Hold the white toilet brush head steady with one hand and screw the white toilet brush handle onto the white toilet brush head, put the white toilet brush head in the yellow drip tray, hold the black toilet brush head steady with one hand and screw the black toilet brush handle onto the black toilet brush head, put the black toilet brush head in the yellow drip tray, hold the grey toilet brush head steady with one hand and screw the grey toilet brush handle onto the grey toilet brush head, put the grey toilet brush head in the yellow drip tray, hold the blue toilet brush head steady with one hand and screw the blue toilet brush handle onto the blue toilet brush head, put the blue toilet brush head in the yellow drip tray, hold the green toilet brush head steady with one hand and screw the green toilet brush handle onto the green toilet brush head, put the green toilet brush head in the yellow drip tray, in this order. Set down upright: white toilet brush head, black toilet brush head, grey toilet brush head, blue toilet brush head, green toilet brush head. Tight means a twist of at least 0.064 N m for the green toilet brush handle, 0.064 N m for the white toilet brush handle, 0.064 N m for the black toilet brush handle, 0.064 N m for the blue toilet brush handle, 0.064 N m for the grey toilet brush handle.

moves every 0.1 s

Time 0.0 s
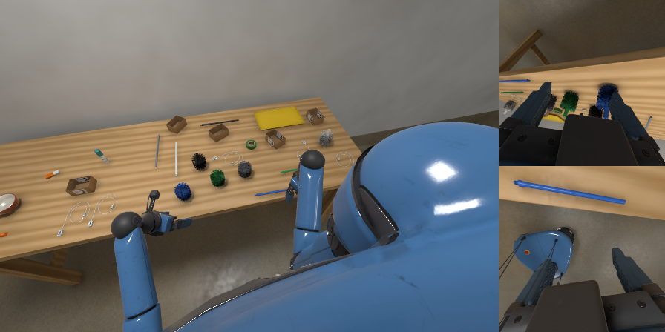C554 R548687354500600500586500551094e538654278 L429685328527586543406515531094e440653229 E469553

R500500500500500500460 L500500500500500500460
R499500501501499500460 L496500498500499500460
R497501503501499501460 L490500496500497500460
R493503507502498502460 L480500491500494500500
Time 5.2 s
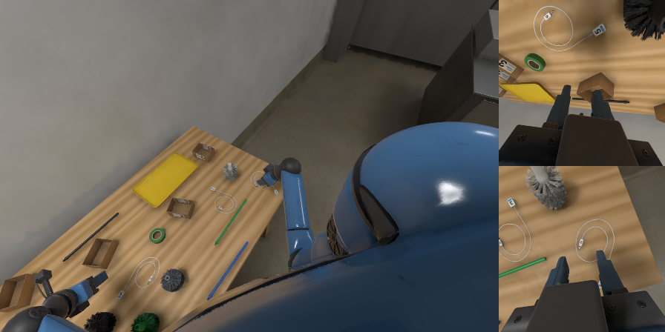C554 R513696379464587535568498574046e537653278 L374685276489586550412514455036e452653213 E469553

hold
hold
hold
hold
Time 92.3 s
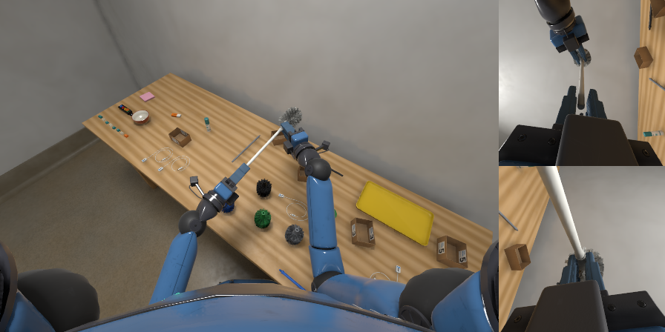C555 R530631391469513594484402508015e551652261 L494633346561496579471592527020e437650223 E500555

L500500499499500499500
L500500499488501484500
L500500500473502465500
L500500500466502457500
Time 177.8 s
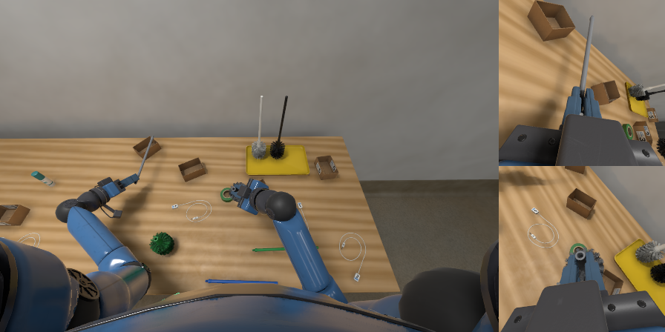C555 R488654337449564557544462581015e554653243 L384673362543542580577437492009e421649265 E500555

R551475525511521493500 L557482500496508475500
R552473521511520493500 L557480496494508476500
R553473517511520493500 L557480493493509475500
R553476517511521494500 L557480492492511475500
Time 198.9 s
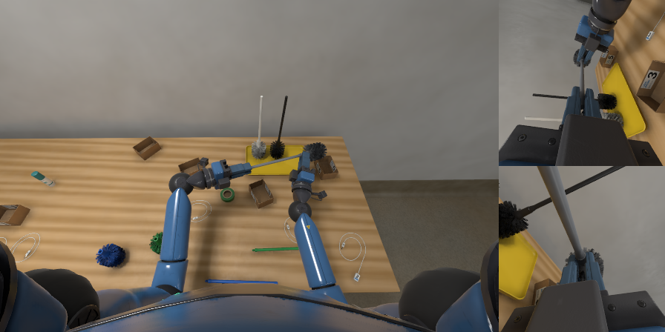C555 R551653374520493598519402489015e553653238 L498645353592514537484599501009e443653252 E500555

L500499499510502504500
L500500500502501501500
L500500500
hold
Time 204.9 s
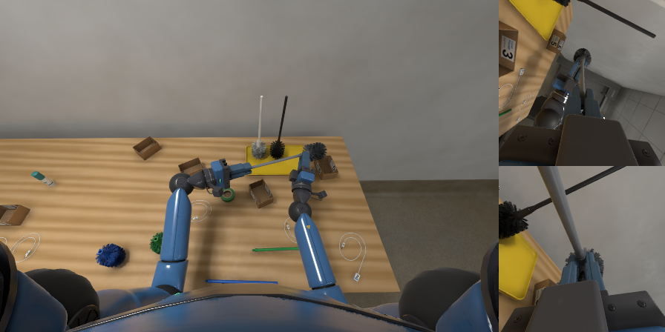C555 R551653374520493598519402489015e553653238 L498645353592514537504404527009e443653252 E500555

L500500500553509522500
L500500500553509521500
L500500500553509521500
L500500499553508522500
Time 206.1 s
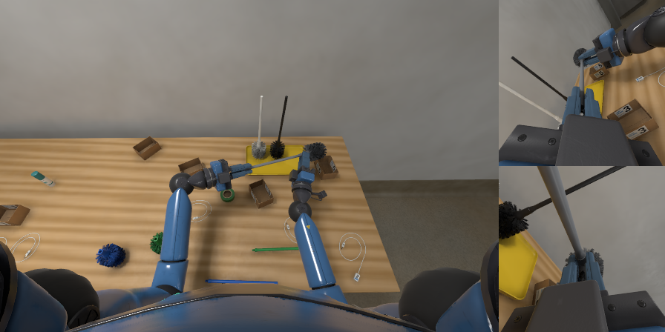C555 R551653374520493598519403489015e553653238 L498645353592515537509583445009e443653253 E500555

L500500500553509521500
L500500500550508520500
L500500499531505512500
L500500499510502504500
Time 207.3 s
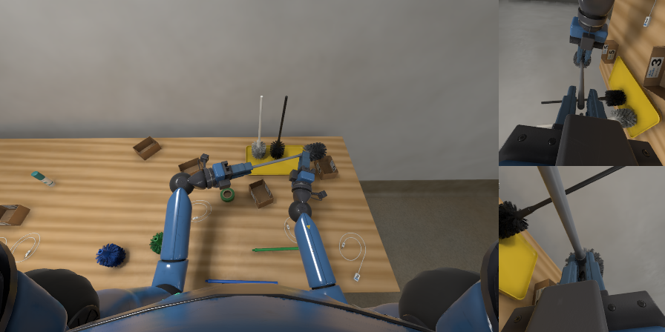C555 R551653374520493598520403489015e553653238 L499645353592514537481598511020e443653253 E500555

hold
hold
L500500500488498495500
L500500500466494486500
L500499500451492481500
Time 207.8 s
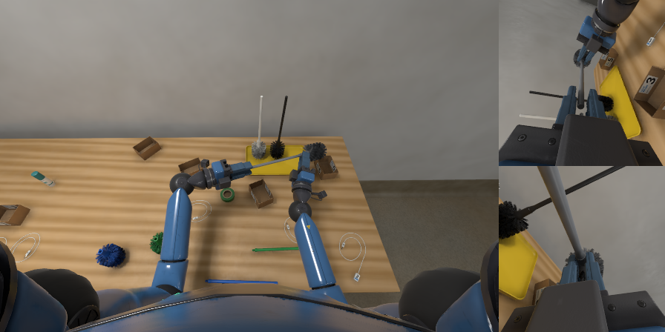C555 R551653374520493598519403489015e553653238 L499645353592514537495597476020e443653253 E500555

L500499500447492479500
L500500500447492479500
L500500500447492479500
L500499500447492479500
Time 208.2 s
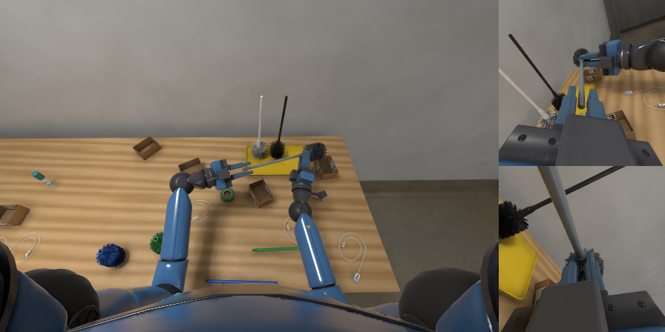C555 R551653374520493598519403489015e553653238 L499645353592515537527545415020e443653253 E500555

L500500499447491478500
L500500499447491478500
L500499499447492479500
L500499500447492479500
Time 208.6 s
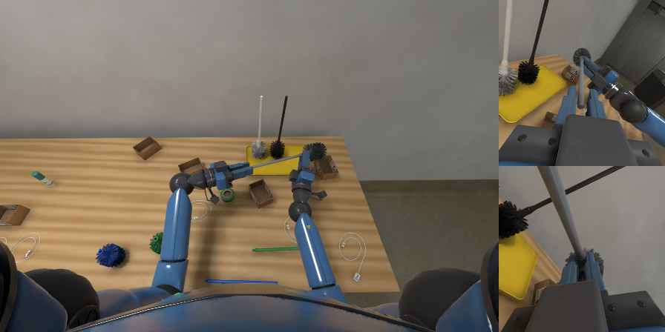C555 R551653374520493598519403489015e553653238 L499645353592515537540459418020e443653253 E500555

L500500500447492479500
L500500500447492478500
L500500500447492478500
L500500500447492479500
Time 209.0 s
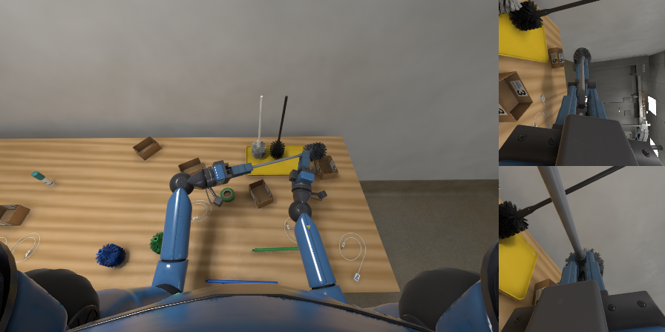C555 R551653374520493598519403489015e553653238 L499645353592514537522404482020e443653253 E500555

L500499500447492479500
L500499500447491479500
L500500500447491479500
L500500499447492478500
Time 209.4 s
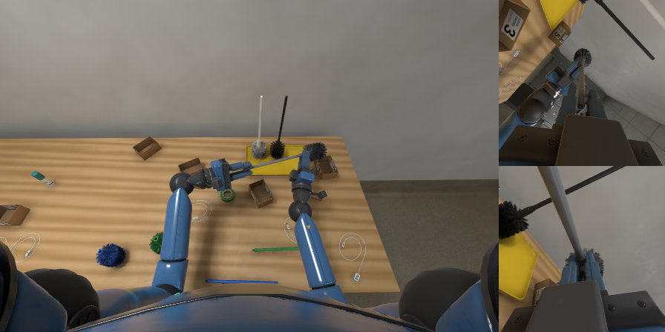C555 R551653374520493598519403489015e553653238 L499645353592515537488421560020e443653253 E500555

L500500499447492478500
L500500500447492479500
L500500500447492479500
L500499500447491479500
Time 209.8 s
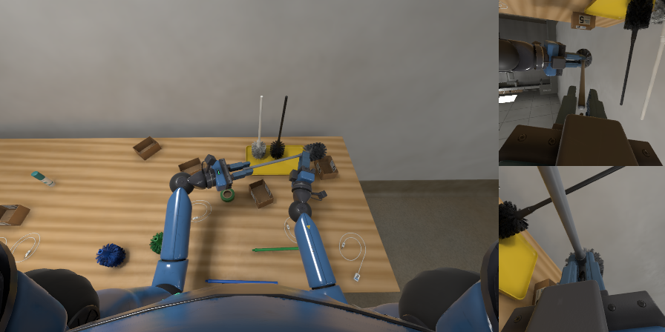C555 R551653374520493598519403489015e553653238 L499645353592514537463497593020e443653253 E500555

L500499500447491479500
L500500500447492479500
L500500500447492478500
L500500500460493483500
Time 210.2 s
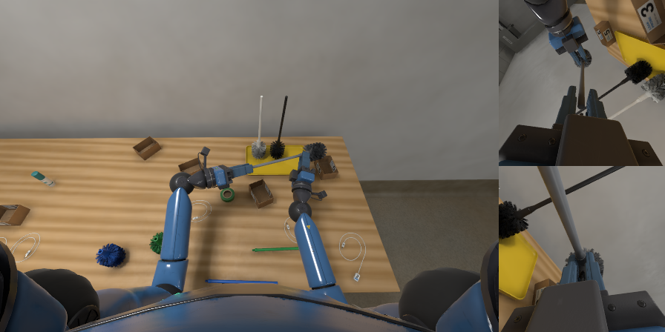C555 R551653374520493598519403489015e553653238 L499645353592514537465573559020e443653253 E500555

L500500499481497493500
hold
L500499500
hold
L500500500500500500480
hold
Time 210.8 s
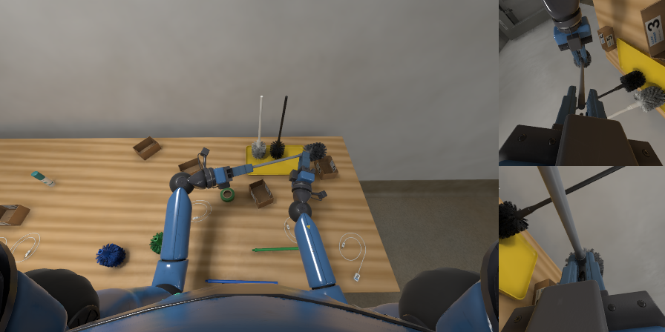C555 R551653374520493598519403489015e553653238 L499645353592515537467579551020e443653253 E500555

hold
hold
hold
hold
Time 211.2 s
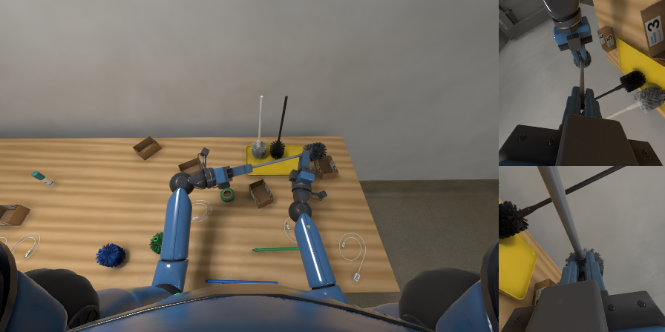C555 R551653374520493598519402489015e553653238 L499645353592515537467579551009e443653253 E500555

L500499500513502505500
L500499500535505513500
L500500500548507519500
L500499500552508521500
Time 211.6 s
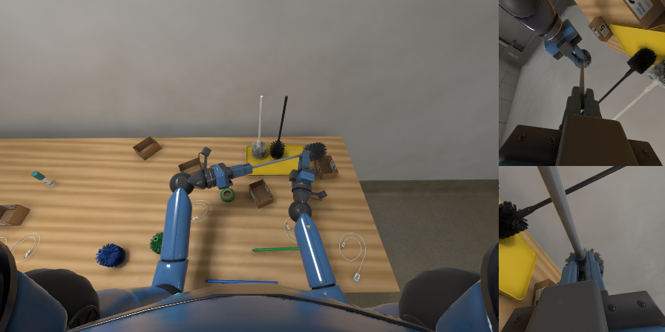C555 R551653374520493598519402489015e553653238 L499645353592515537460542581009e443653253 E500555

L500499500553509521500
L500500500554509521500
L500500499553509520500
L500499499553509520500
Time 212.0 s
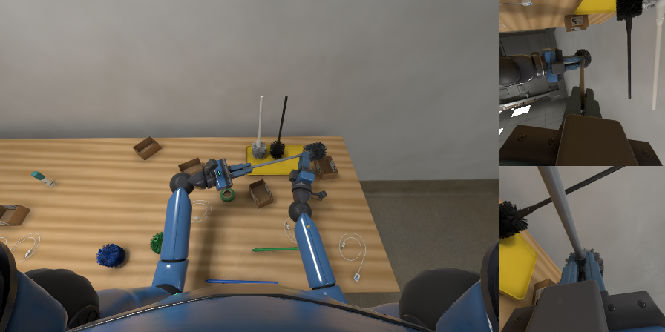C555 R551653374520493598519402489015e553653238 L499645353592515537472457586009e443653253 E500555

L500499499553509521500
L500499500553509521500
L500500500553509521500
L500500499553509521500
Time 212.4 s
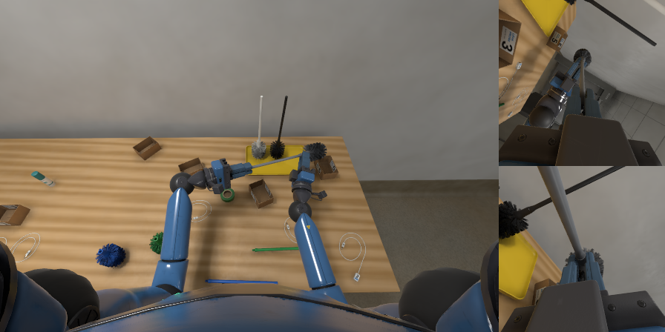C555 R551653374520493598519403489015e553653238 L499645353592514537505404526009e443653253 E500555

L500500499553509521500
L500499499553509522500
L500499500553509522500
L500500500553509521500
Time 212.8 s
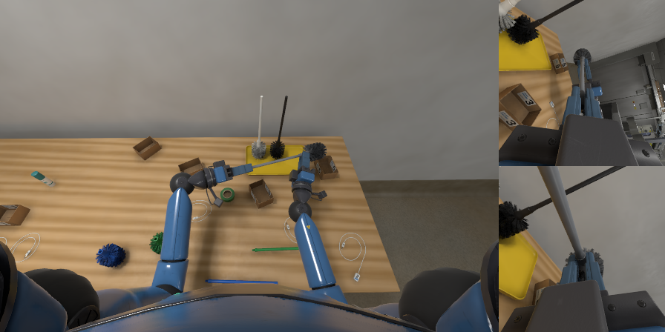C555 R551653374520493598520403489015e553653238 L499645353592514537531416456009e443653253 E500555

L500500499553509521500
L500500499553508522500
L500500499553509522500
L500500500553509521500
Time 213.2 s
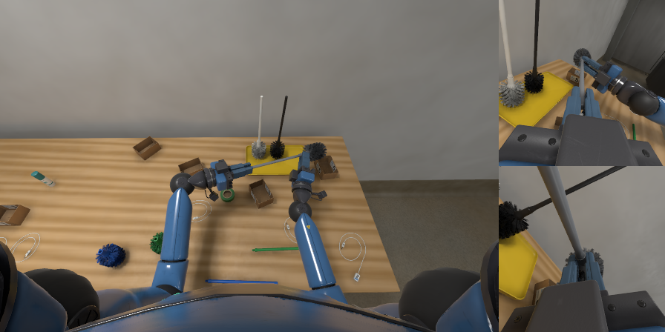C555 R551653374520493598519402489015e553653238 L499645353592514537538499407009e443653253 E500555

L500500500553509521500
L500499500553508522500
L500499499553508521500
L500500499553509521500
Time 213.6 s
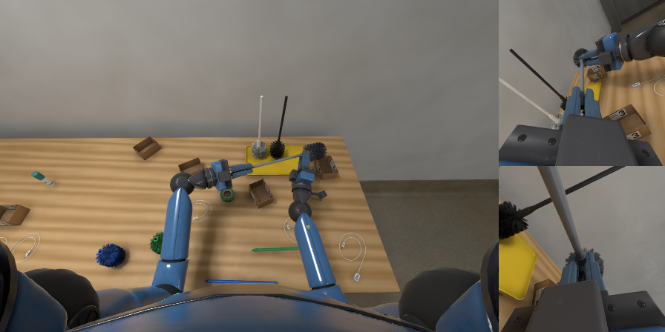C555 R551653374520493598520403489015e553653238 L499645353592514537514577437009e443653253 E500555

L500500500553509522500
L500500500554508522500
L500500499541507517500
L500500499519503508500
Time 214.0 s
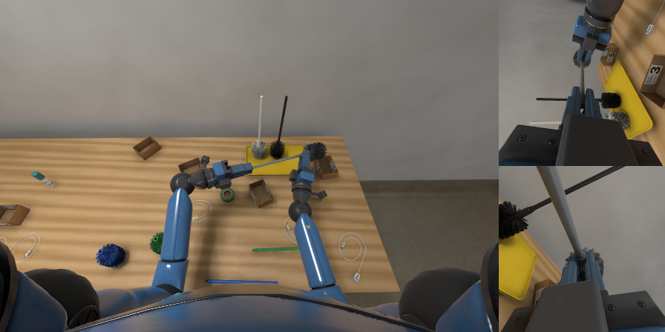C555 R551653374520493598520403489015e553653238 L499645353592514537482598506009e443653253 E500555

L500500500505501502500
hold
hold
L500499500500500500523
hold
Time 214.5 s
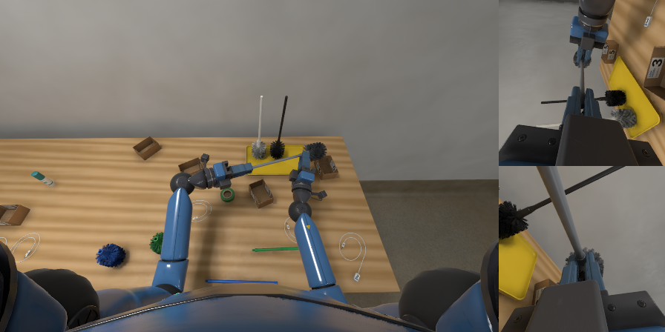C555 R551653374520493598520403489015e553653238 L499645353592514537481598510009e443653253 E500555

hold
hold
hold
hold
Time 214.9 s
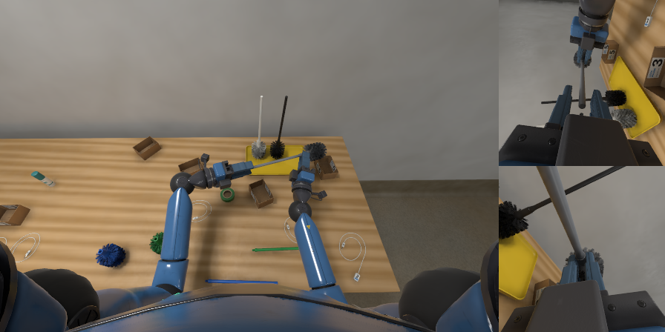C555 R551653374520493598520403489015e553653238 L499645353592514537481598510032e443653253 E500555

hold
hold
L495500498498500499514
L489498495494499498500
R501498500500501501500 L481496491488498496500
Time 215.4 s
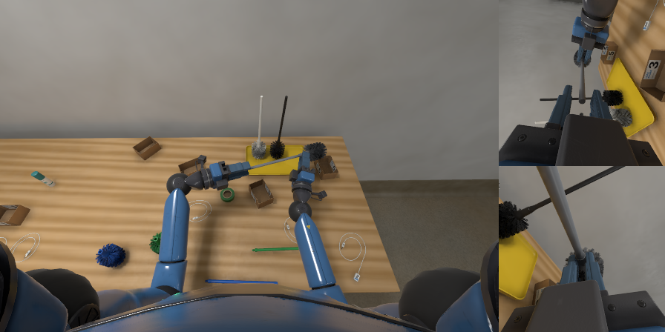C555 R551653374521493598520403489015e553653238 L495644351592515537483598503032e443653252 E500555

R503496499501502503500 L475494487483497493500
R507493497501505509500 L477490481477496490500
R512491495500509515500 L483486475472496488500
R513494493497512522500 L492482469467496487500
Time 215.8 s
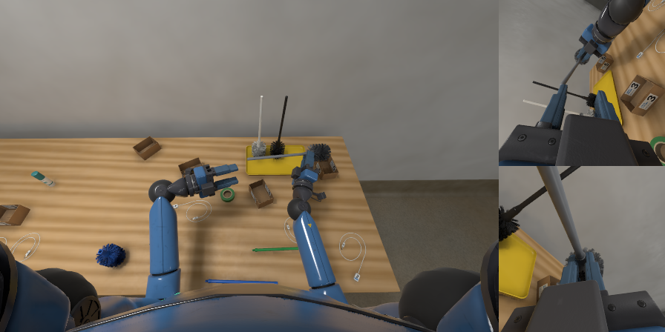C555 R555650373531498595535407486015e553653239 L486639342592514537500594465046e444653245 E500555

R510501490493513528500 L501480467464495486500
R501510489488510530500 L504480469467495487500
R491519491485505529500 L504483474472496488500
R484527500483501526500 L503488482481497492500
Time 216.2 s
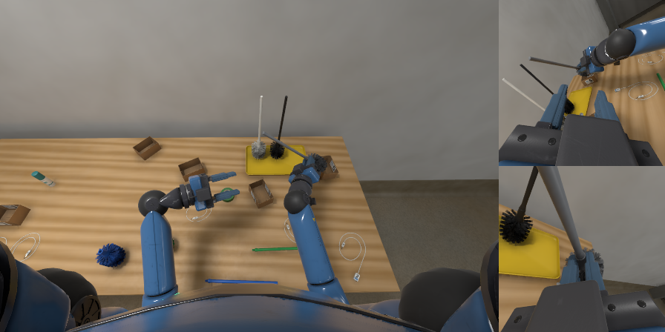C555 R554656369537532587571430496015e553653241 L488631330592514537519566428046e445652235 E500555

R481531512482497524500 L502493490489499495500
R485532528483493523500 L501497496495500497500
R491530541486490524500
R497518548491488526500 L500500501500500500500
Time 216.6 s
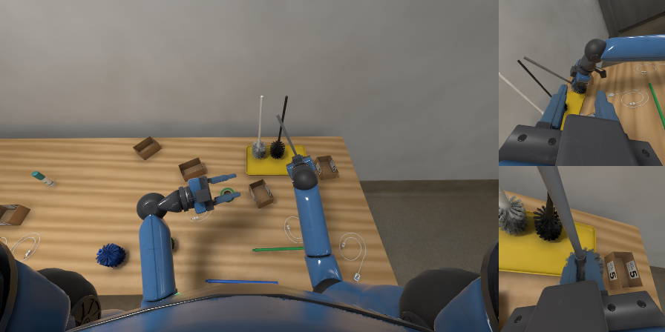C555 R549669380514559580589457516015e550653256 L488630328592514537522560423046e446652233 E500555

R502504550495488527500
R508491546499489525500
R512484541503491521500
R513490532504494515500
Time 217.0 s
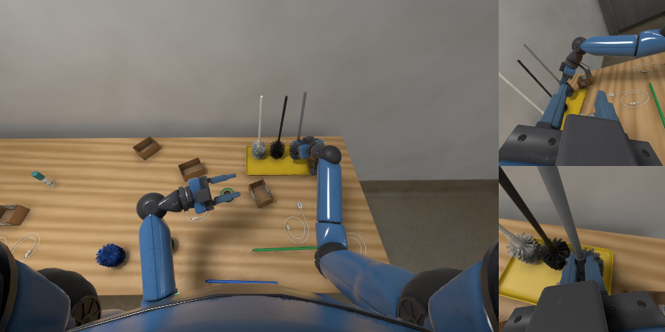C555 R551666403475558577594495534015e555648277 L488630328592514537522560423046e445652233 E500555

R511502524504497510500
R506514516
R503521510501501501500
R501520505
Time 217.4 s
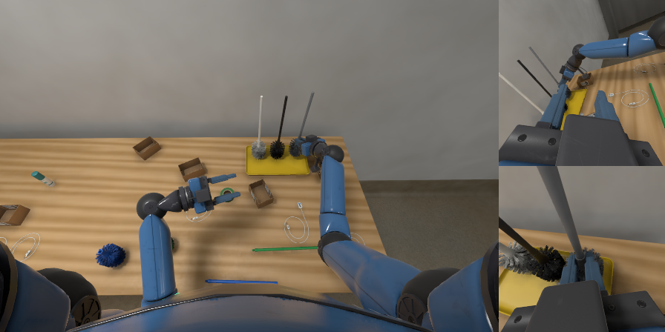C555 R554673409471554579594500535015e557645284 L488630328592514537522560423046e446652233 E500555

R501514503
R501508501
R500504500
hold
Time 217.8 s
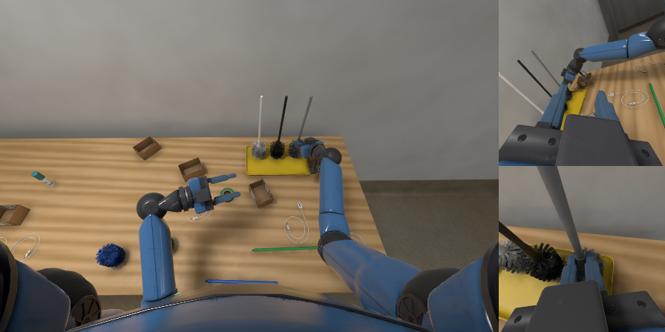C555 R554676410471554579594500535015e557645285 L488630328592514537522561423046e445652233 E500555

hold
hold
R500500500500500500526
hold
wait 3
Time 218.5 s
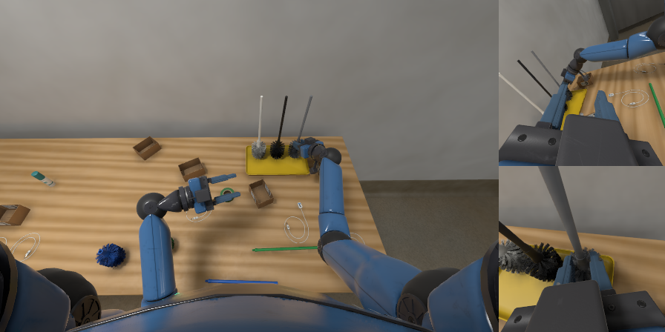C555 R554676410471554579594500535027e557645285 L488630328592514537522561423046e446652233 E500555

hold
hold
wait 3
R501499497500500500496 L495499503500498500500
R502497495 L488499506500496500500
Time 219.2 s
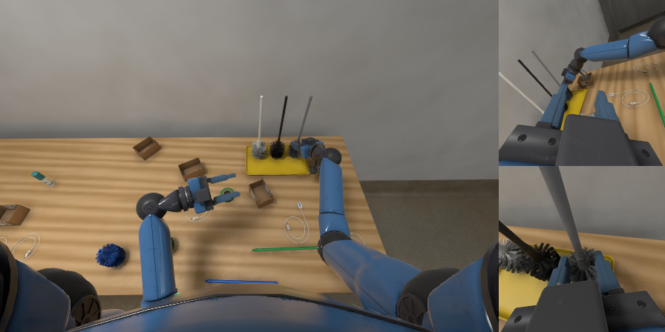C555 R554676409471554579594500535041e557645284 L487630328591514538523560424046e446652233 E500555

R504495491 L478500510500492500500
R505494487 L468500514500489500500
R506492483 L458500516500486500500
R507491481 L452500516500484500500
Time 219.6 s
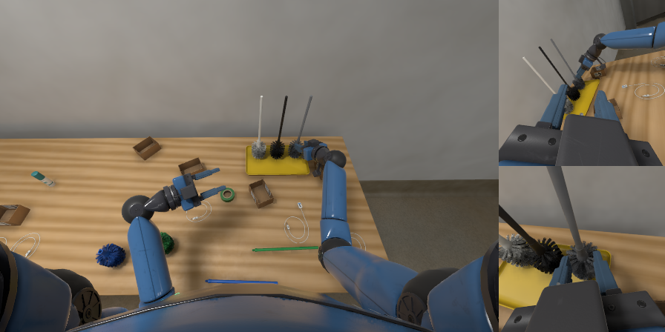C555 R556674404471554579594500535037e557647279 L473630334584514552534560428046e448652233 E500555

R506492483 L455499513500485500500
R505493486 L462499509500487501500
R503495491 L473500506500491501500
R502497494 L485500503500495500500
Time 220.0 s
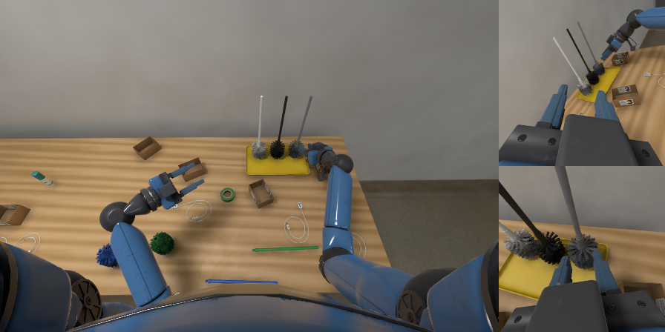C555 R558671397471554579594500535037e557649274 L456630338573515567547561436046e450652235 E500555

L493500501
L498500500500499500500
hold
hold
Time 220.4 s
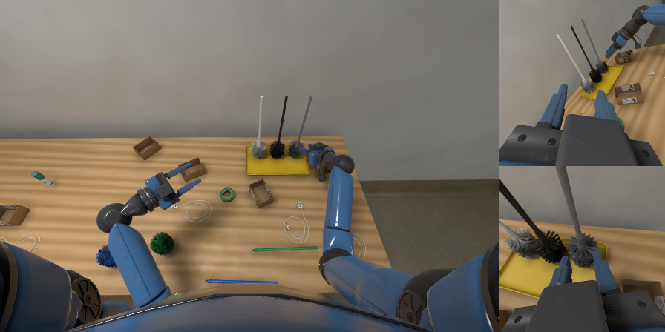C555 R558670397471554579594500535037e557649273 L455630338571514568548561437046e451652235 E500555

hold
B494498497
B482494493
B470490490
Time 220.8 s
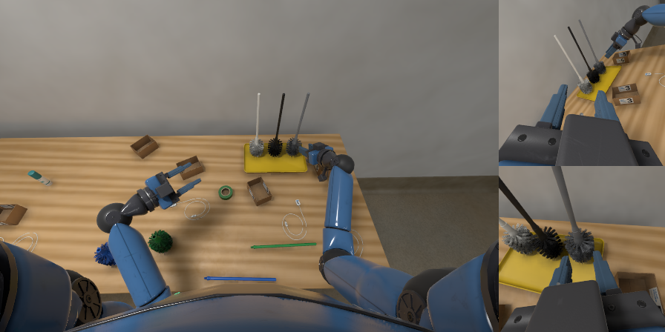C556 R559671396471555578594500535037e558649273 L455631338571515568548560436046e451652234 E500555

B460487486
B452485482
B446483480
B444482479
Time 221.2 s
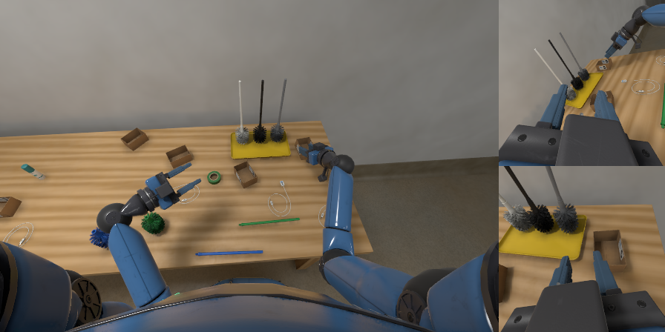C555 R558670397471554579594500535037e556649278 L455630339571514568548561437046e449652238 E500555

B443482479
B446483480
B451485482
B458487484
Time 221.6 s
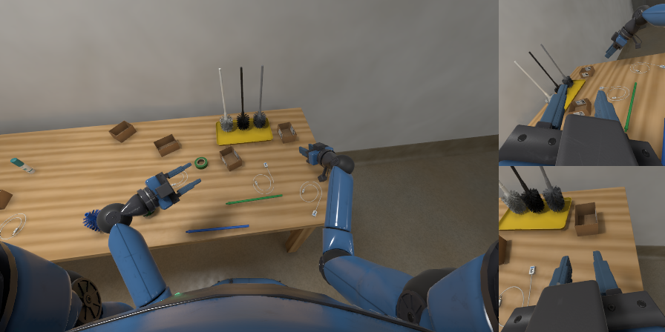C555 R558670397471554579594500535037e556649277 L455630339571514569548561437046e449652238 E500555

B468490488
B480493492
B492496496
B504495491
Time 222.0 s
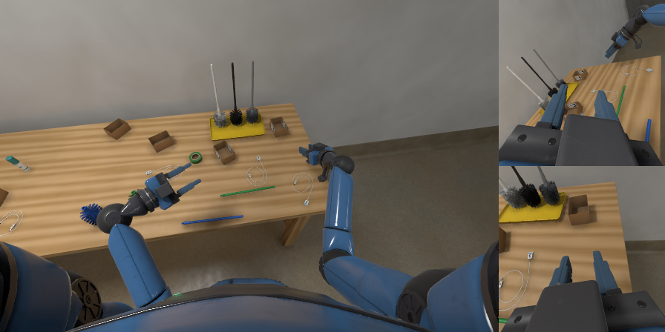C555 R558670397471554579594500535037e557649275 L455630339571514569548561437046e450652236 E500555

B514488478
B521479464
B524475458
B523476459
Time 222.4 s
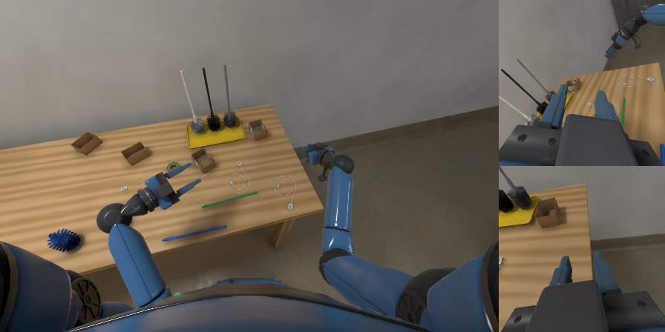C555 R558670397471555579594500535037e555649272 L455630338571515568548561437046e449652232 E500555

B517482469
B508491484
hold
hold
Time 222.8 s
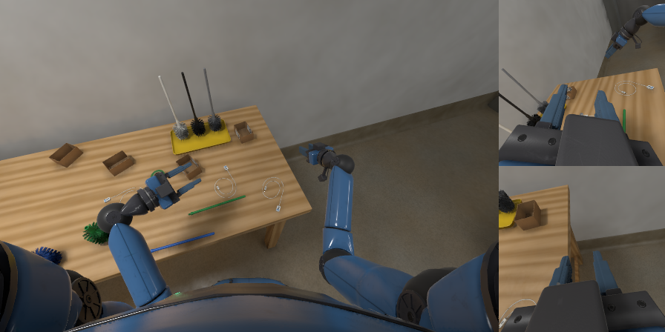C555 R558670397471554579594500535037e557649273 L455630338571515568548561437046e450652235 E500555

hold
hold
hold
hold
